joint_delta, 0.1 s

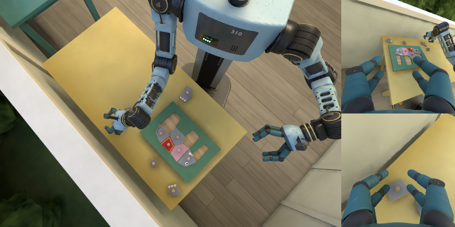R joints 20 -9 -3 94 -50 -98 153, 525 -319 81, 21 -66 -73, -95 -31 1, 38, tips 19 -27 131, 19 27 131, -19 27 131, -19 -27 131. L joints -19 41 39 134 -86 78 -103, 406 277 247, 55 -65 -52, -59 -75 30, 63, tips 19 38 131, 19 -41 131, -19 -41 131, -19 41 131. Torso joints 680. Base. Camera 571 0 976, -20 -9 -97, -38 92 -1

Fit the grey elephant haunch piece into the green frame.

R497498500493502510509500i500500500m500500500r500500500 L496497509499497502501481t500492500i500512500m500512500r500488500 B500500500
